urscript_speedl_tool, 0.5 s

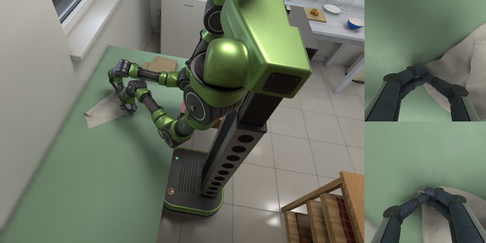R -311 1016 932, -8 100 5, 83 9 -55, 0, tips 0 -4 141, 12 7 144, -12 6 144. L -217 1035 783, 1 100 0, -97 1 25, 0, tips 0 3 140, 12 -6 143, -12 -6 143. Base. Camera 1190, 8 82 57, 100 -9 0

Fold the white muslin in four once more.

speedl(in_tool([0.000, 0.000, 0.000, 0.00, 0.00, 0.00]), a=5) # right
rq_move(255) # right
set_thumb([0.000, 0.000, 0.000]) # right
set_index([0.000, 0.000, 0.000]) # right
set_middle([0.000, 0.000, 0.000]) # right
speedl(in_tool([0.000, 0.000, 0.000, 0.00, 0.00, 0.00]), a=5) # left
rq_move(255) # left
set_thumb([0.000, 0.008, 0.007]) # left
set_index([0.000, -0.003, 0.003]) # left
set_middle([0.000, -0.004, 0.003]) # left
set_base([0.000, 0.000, 0.000])
